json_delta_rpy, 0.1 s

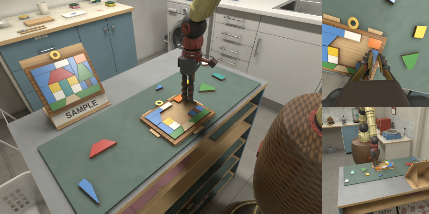R 509 -60 54, 0 0 -100, 12 -99 0, 17. Camera 205 543 545, 46 -62 -63, -82 -57 -4

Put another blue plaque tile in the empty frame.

{"arm": {"position": {"x": -0.1, "y": 0.4, "z": -2.2}, "grip": 0.10}}
